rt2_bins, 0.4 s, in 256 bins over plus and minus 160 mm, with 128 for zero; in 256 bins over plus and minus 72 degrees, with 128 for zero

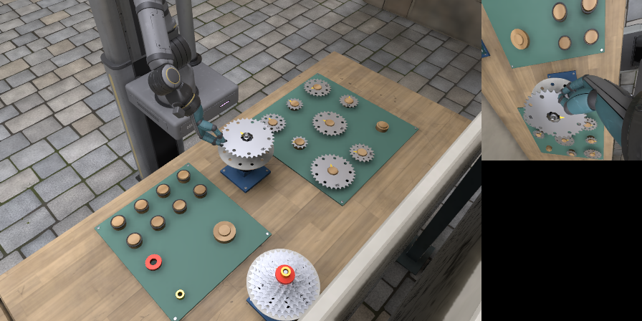R 402 -87 169, 83 51 -24, -21 -12 -97, 0, tips 18 54 94, 18 61 107, 3 61 107. Base. Camera 915 -550 892, -45 46 -77, 70 71 1

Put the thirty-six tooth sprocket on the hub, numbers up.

0 128 129 130 119 133 129 255 128 128 128 128 128 128 128 128 128 128 128 128
